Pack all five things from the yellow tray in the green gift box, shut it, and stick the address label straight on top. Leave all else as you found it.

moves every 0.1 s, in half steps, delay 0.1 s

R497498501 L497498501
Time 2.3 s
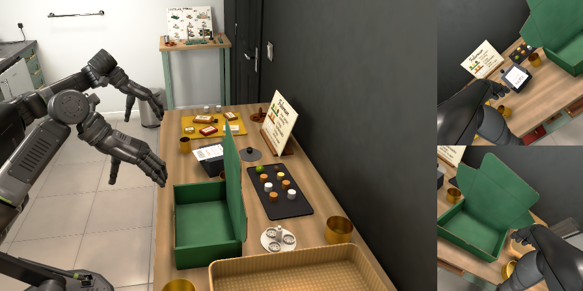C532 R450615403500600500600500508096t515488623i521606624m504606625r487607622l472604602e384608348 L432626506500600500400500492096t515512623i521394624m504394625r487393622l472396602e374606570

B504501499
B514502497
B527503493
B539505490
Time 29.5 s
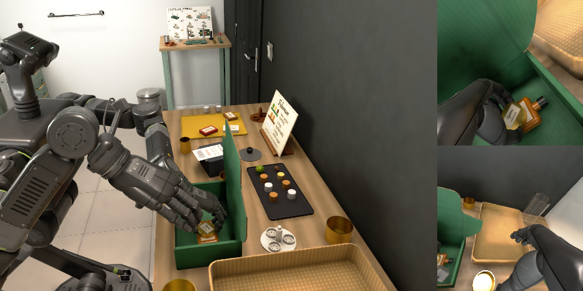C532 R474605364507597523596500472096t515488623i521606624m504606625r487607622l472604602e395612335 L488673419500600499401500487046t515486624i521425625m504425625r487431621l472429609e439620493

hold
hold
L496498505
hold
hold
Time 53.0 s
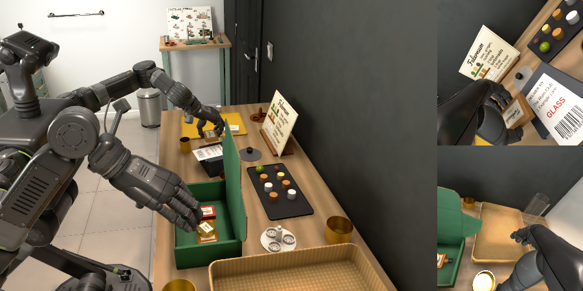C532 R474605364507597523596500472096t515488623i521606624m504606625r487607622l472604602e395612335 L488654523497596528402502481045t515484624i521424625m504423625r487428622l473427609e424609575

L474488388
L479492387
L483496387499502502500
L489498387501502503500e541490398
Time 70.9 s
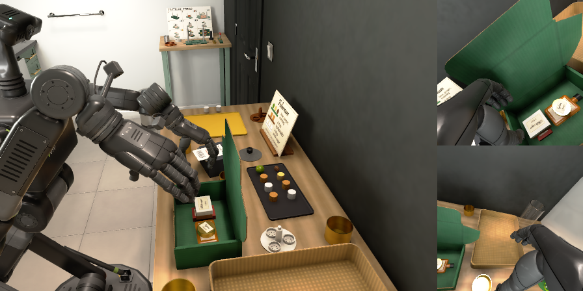C532 R474588364507597523596499472096t515488623i521606624m504606625r487607622l472604602e397598338 L482634444500600493400499495054t515488625i521419626m504419626r488419622l473416609e440617518

hold
L497494501
hold
B499499502
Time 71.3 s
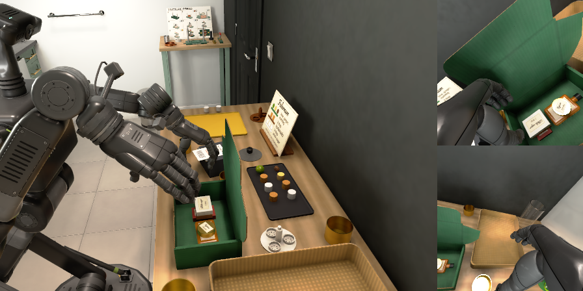C532 R474589364507597523596499472096t515488623i521606624m504606625r487607622l472604602e397598338 L482634444500600493400499494054t515488625i521419626m504419626r488419622l473416609e439619517

B494492512
R497496501 B485480529
R495496496500500500500 B477468547
B472461558
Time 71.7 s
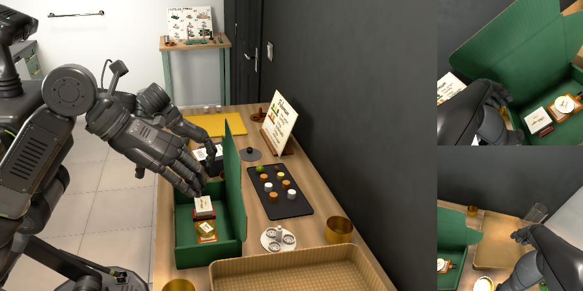C532 R476589368506597523598500478096t515488623i521606624m504606625r487607622l472604602e399598336 L480635447500600492401499489054t515488625i521419626m504419626r488419622l473416609e434619516

B470459560
B473463554
B479471542
B488484524
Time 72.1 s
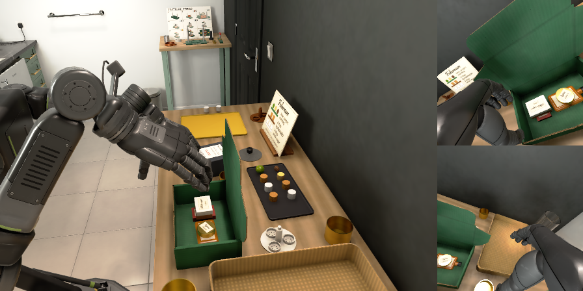C532 R478588369502597525600499494096t515488623i521606624m504606625r487607622l472604602e409598328 L468634449502600493404500472054t515488625i521419626m504419626r488419622l473416609e413619511

hold
hold
hold
hold
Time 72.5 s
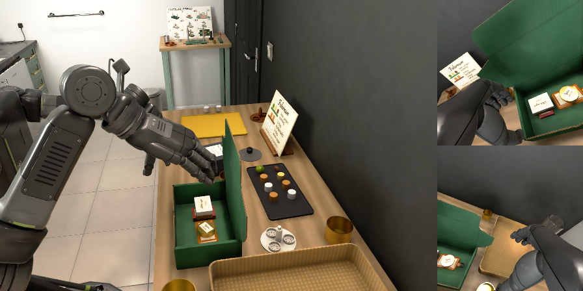C532 R480588373501597524600499497096t515488623i521606624m504606625r487607622l472604602e413598327 L468634452502600493405499470054t515488625i521419626m504419626r488419622l473416609e408620511

hold
hold
hold
hold
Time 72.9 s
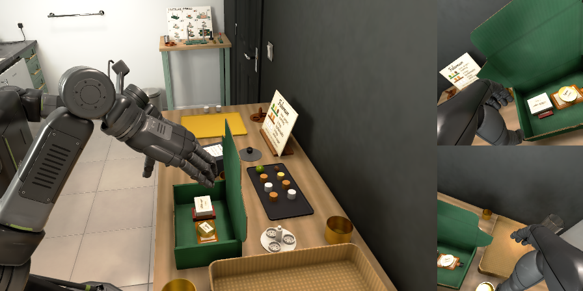C532 R480589371501597524600500497096t515488623i521606624m504606625r487607622l472604602e412598327 L468634450502600493405500470054t515488625i521419626m504419626r488419622l473416609e408619510

hold
hold
hold
R512514507t500505501i500495501m500494500r500495500l500496502 L514488514498502499500t500495500i500505500m500506500r500506500l500505500e500484511
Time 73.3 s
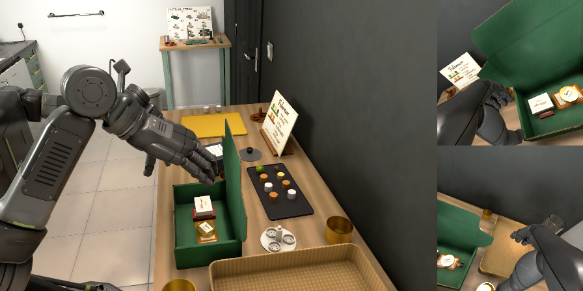C532 R480588372501597524600500497096t515488623i521606624m504606625r487607622l472604602e412598327 L468634451502600493405499470054t515488625i521419626m504419626r488419622l473416609e408619510

R530530516500498500500t500511501i500489501m500489500r500489500l500492504 L534478530494504498500t500489500i500511500m500512500r500511500l500511500e500464528
R548544525501492503500t500511501i500488501m500488500r500488500l500492504 L550464549491506495500t500489500i500512500m500512500r500512500l500512500e498444544
R558548528503486503500t500512500i500488500m500488500r500488500 L556452555489508494500t500491500i500506500m500506500r500505500l500504500e496450539
R566550529508486501500t500512500i500489500m500488500r500488500l501494503 L556438560488510493500t500496500i500504500m500503500r500503500l500504500
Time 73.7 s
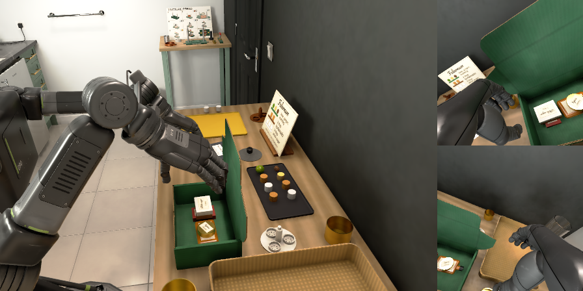C532 R487595375499597525600501500080t515499624i521594626m504595625r488595622l472597606e414600329 L476630457503599489404500473033t515478625i521430626m504430626r488430622l472427609e408613515

R570552529509486499500t500512500i500489500m500488500r500488500l501490503 L555436557485512494500t500498499i500504499m500502499
R570558529508490497500t500513500i500489500m500488500r500488500l500486502 L558442556485512494500t501490497i500508498m500504498r500502500
R568560530505492498500t500511500i500489500m500488500r500488500l500486501 L560456555486510497500t500499500i501500500m499500500
R561562530t500510500i500488500m500488500r500488500l500489500 L564480552486508497500m500499501
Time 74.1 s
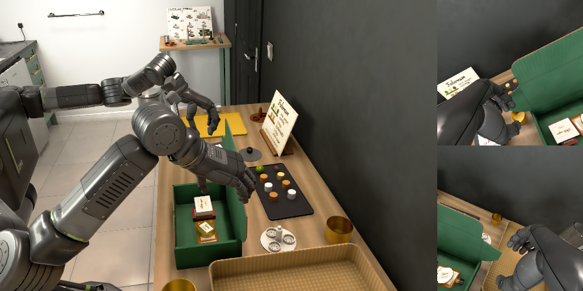C532 R502607380497595530600500509051t515514624i521580626m504580625r488580622l473583609e420604334 L488618468505598479402501481021t516471623i521436625m504434624r488431622l472429609e407607520

R553558529501496498500t500509500i500494500m500493500r500495500l500489500 L560502544488508498500i500496501
R540550524t500507500i500494500m500495500r500495500l500496500 L548516531490506498500
R525538518501496498500t500503500m500497500r500497500l500496500 L533518519492506499500
R509518510t500499500i500498500m500499500 L514512508
